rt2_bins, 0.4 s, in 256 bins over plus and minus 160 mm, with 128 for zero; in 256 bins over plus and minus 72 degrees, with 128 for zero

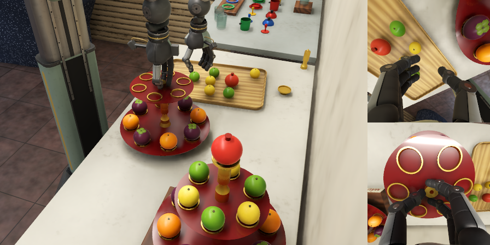R 449 29 1022, -2 3 -100, -54 84 4, 22, tips 0 -15 144, 23 3 144, 0 25 148, -23 3 144. L 369 283 942, 0 0 -100, -24 -97 0, 38, tips 0 29 145, 23 -26 147, 0 -27 147, -23 -27 146. Base. Camera 1129 -557 1585, -55 55 -63, 71 70 0

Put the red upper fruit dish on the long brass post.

0 126 131 126 128 129 128 240 128 128 128 128 127 128 128 128 128 128 127 128 128 128 128 128 128 128 177 128 128 128 128 128 128 128 128 128 128 128 128 128 128 128
